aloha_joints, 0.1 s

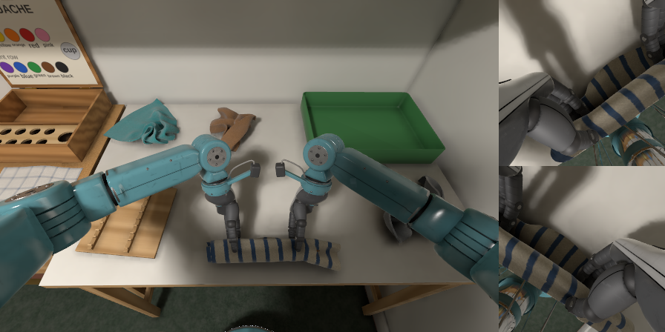R joints 48 25 -59 85 72 -103 58, 337 -108 54, -89 15 -43, 44 0 -90, 20, tips 15 31 124, 21 65 125, 4 66 125. L joints 58 17 -75 79 81 -93 65, 336 33 53, -89 -16 -43, -43 0 90, 16, tips 16 -32 124, 21 -63 125, 5 -63 125. Torso joints 327. Base. Head 0 52. Camera 137 0 596, 62 0 -78, 0 -100 0
[1.015, 0.296, -1.301, 1.377, 1.410, -1.631, 1.143, 0.17, 0.016, -0.032, 0.124, 0.021, -0.063, 0.125, 0.005, -0.063, 0.125, 0.842, 0.432, -1.027, 1.491, 1.262, -1.805, 1.012, 0.21, 0.015, 0.031, 0.124, 0.021, 0.065, 0.125, 0.004, 0.066, 0.125, 0.327, 0.000, 0.000, 0.000, 0.000, 0.901]

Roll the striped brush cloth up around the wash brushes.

[1.005, 0.284, -1.299, 1.344, 1.439, -1.650, 1.129, 0.01, 0.016, -0.041, 0.121, 0.021, -0.056, 0.123, 0.005, -0.060, 0.124, 0.861, 0.434, -1.069, 1.458, 1.320, -1.799, 1.012, 0.05, 0.016, 0.038, 0.122, 0.020, 0.059, 0.123, 0.004, 0.063, 0.124, 0.328, 0.000, 0.000, 0.000, 0.000, 0.901]
